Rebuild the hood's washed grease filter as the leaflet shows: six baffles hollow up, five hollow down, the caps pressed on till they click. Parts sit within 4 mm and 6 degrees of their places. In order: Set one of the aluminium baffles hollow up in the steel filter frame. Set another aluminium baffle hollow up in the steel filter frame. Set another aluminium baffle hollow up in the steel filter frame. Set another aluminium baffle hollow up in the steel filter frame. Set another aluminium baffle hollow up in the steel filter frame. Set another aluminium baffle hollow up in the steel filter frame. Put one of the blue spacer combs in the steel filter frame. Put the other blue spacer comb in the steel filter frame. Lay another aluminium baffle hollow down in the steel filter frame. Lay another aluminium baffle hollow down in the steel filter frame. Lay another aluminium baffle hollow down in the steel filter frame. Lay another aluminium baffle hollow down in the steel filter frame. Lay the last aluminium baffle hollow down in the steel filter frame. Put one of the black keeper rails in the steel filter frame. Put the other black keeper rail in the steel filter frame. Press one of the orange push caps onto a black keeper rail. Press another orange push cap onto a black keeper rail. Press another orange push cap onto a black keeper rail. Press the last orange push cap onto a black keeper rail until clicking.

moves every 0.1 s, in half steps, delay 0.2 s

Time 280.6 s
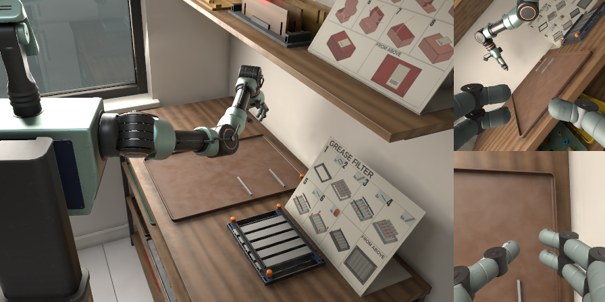C532 R534696624515592536588471538019t500482645i512518646m488517647e499667532 L371696546599501513507578438033t500526629i512476630m488476630e310711461

R499538498e500542502 L499540498e500542502
R499536498e500540502 L499538498e499542504
R499536498e500542502 L499538498e499542504
R499538498e500542502 L499540498e500542502
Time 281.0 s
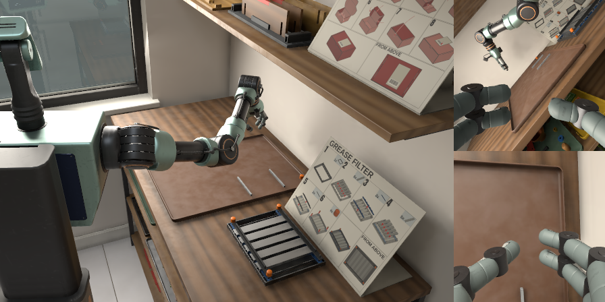C532 R534705624515592536588470538019t500482645i512518646m488517647e499676532 L371705546599501513507578438033t500526629i512476630m488476630e310720461

R499534498e499540504 L498536500e497542503
R499522498e499532504 L498524500e497538505
R499506498
hold
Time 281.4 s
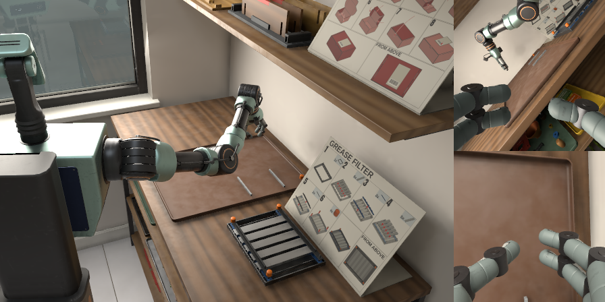C532 R534713624515592536588471538019t500482645i512518646m488517647e499684532 L371713546599501513507578438033t500526629i512476630m488476630e310729461

hold
hold
hold
R515498487501514502500 L499500498
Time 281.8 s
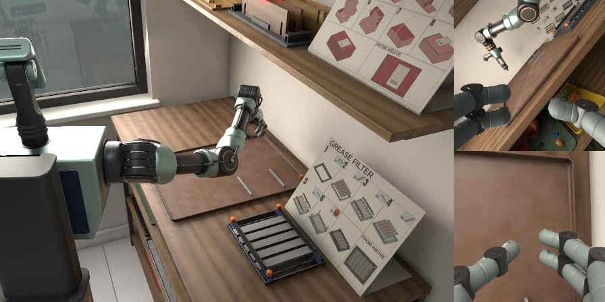C532 R534713624515592536588470538019t500482645i512518646m488517647e499686532 L371713546599501513507578438033t500526629i512476630m488476630e310731461

R537496474503532505500
R569494453507558506500
R595494432510580509500
R611494416514594510500
